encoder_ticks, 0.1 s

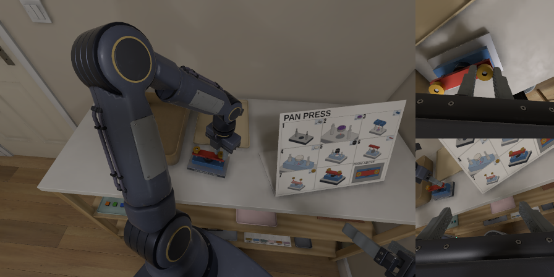R joints 7 -29 2 140 33 43 131, 306 -149 256, 52 56 -64, 42 -82 -38, 110. L joints 8 18 3 116 -29 48 -170, 387 265 92, 0 0 -100, -9 -100 0, 26. Torso joints 497. Base. Head 38 51. Camera 31 47 686, 50 39 -78, 62 -79 0
2132,1721,2067,3636,2429,2532,3541,110,2136,2254,2082,3371,1719,2591,115,26,497,0,0,2048,2481,2626

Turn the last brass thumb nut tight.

2132,1722,2067,3637,2429,2532,3541,110,2136,2255,2082,3368,1720,2594,115,36,498,0,0,2048,2479,2626
